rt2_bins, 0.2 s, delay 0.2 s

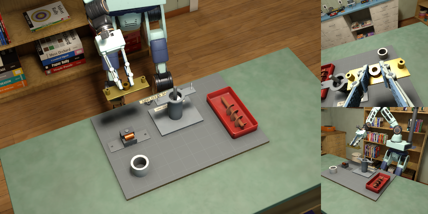R 647 -87 239, 79 20 -57, 24 -97 -1, 29. Base. Camera 1741 -119 1388, -64 9 -77, 18 98 -3

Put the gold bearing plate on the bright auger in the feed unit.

0 129 164 128 128 128 129 255 128 128 128
